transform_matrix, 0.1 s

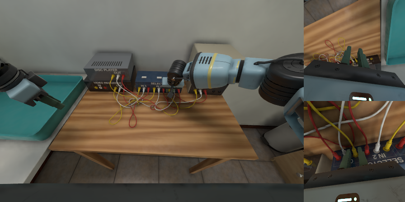R 671 -112 47, 40 -1 -91, 4 100 0, 21. L 431 336 204, 20 -15 -97, 57 82 0, 21. Base. Head 0 49. Camera 201 0 482, 66 0 -75, 0 -100 0
right matrix: -0.914 0.035 0.404 0.671 0.034 0.999 -0.011 -0.112 -0.404 0.003 -0.915 0.047; gripper: 0.021
left matrix: -0.794 0.573 0.204 0.431 0.554 0.820 -0.145 0.336 -0.250 -0.002 -0.968 0.204; gripper: 0.021
base: 0.000 0.000 0.000
head: 0.000 0.851

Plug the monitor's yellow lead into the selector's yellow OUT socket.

right matrix: -0.915 0.034 0.402 0.669 0.032 0.999 -0.012 -0.113 -0.402 0.002 -0.916 0.058
